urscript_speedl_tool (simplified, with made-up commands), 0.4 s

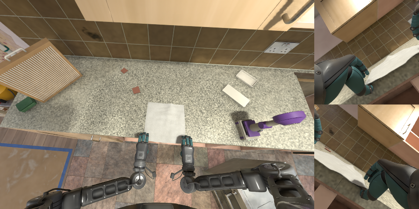R 157 769 63, 5 70 71, 5 -71 70, 33, tips 15 22 124, 21 70 125, 4 70 125, -12 70 122. L -65 770 79, 6 70 71, -5 72 -70, 33, tips 15 -23 124, 21 -71 125, 4 -71 125, -12 -71 121. Head 0 69. Camera 1697, 0 93 36, 100 0 0

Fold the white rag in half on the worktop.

right: speedl(in_tool([0.000, 0.007, -0.007, 0.00, 0.00, 0.00]), a=5)
right: rq_move(200)
right: set_thumb([0.000, 0.011, 0.000])
right: set_index([0.000, -0.012, 0.000])
right: set_middle([0.000, -0.015, 0.000])
right: set_ring([0.000, -0.015, 0.000])
left: speedl(in_tool([0.000, -0.006, -0.009, 0.00, 0.00, 0.00]), a=5)
left: rq_move(198)
left: set_thumb([0.001, -0.007, 0.000])
left: set_index([0.000, 0.012, 0.000])
left: set_middle([0.000, 0.015, 0.000])
left: set_ring([0.000, 0.012, 0.000])
set_head([0.00, 0.00])
